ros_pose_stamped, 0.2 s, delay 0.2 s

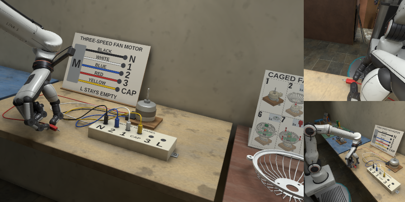R 403 -189 37, 7 -47 -88, -99 9 -12, 0, tips 25 53 154, 26 81 156, 9 62 95, -14 57 85, -30 57 76. Base. Camera -211 -757 444, 88 35 -33, 40 -91 13
pose: {position: {x: 0.4029, y: -0.1889, z: 0.0367}, orientation: {x: 0.645, y: -0.724, z: 0.203, w: 0.136}}
gripper: {position: 0.0000}
thumb: {thumb_x: 0.0246, thumb_y: 0.0530, thumb_z: 0.1542}
index: {index_x: 0.0257, index_y: 0.0809, index_z: 0.1563}
middle: {middle_x: 0.0092, middle_y: 0.0618, middle_z: 0.0946}
ring: {ring_x: -0.0136, ring_y: 0.0575, ring_z: 0.0845}
little: {little_x: -0.0302, little_y: 0.0573, little_z: 0.0762}
base: {forward: 0.0000, left: 0.0000, turn_left: 0.000}

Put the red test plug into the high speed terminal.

pose: {position: {x: 0.4158, y: -0.2104, z: 0.0944}, orientation: {x: 0.580, y: -0.796, z: 0.169, w: 0.032}}
thumb: {thumb_x: 0.0264, thumb_y: 0.0657, thumb_z: 0.1480}
index: {index_x: 0.0288, index_y: 0.0687, index_z: 0.1492}
middle: {middle_x: 0.0092, middle_y: 0.0627, middle_z: 0.0891}
ring: {ring_x: -0.0147, ring_y: 0.0598, ring_z: 0.0801}
little: {little_x: -0.0302, little_y: 0.0586, little_z: 0.0722}
base: {forward: -0.0001, left: 0.0000, turn_left: 0.000}
